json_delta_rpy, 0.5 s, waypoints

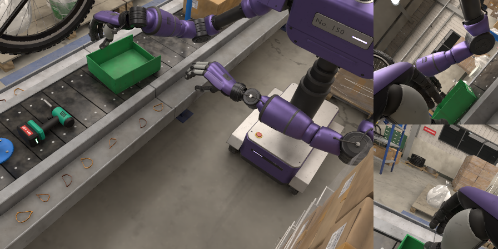R 685 -1043 685, 20 -31 -93, -7 -95 30, 37, tips 26 50 217, 36 113 219, 7 114 219, -21 114 212, -48 118 191. L 534 -474 666, 16 -72 -68, 17 69 -70, 44, tips 26 -46 218, 37 -117 219, 7 -117 220, -22 -118 213, -48 -122 191. Camera 1574 161 1779, -54 -34 -77, -62 77 10

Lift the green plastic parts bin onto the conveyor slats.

{"right": {"position": {"x": -5.4, "y": 42.1, "z": 63.4}, "rotation": {"roll": -14.3, "pitch": 0.6, "yaw": -3.1}, "thumb": {"thumb_x": -0.2, "thumb_y": 0.1, "thumb_z": 0.0}, "ring": {"ring_x": 0.0, "ring_y": 0.2, "ring_z": 0.1}, "little": {"little_x": 0.2, "little_y": 0.2, "little_z": 0.0}}, "left": {"position": {"x": 0.0, "y": -0.1, "z": 0.5}, "thumb": {"thumb_x": 0.1, "thumb_y": 0.1, "thumb_z": 0.0}, "index": {"index_x": 0.1, "index_y": -0.8, "index_z": -0.1}, "ring": {"ring_x": 0.0, "ring_y": -0.1, "ring_z": 0.0}, "little": {"little_x": 0.0, "little_y": -0.1, "little_z": 0.0}}}
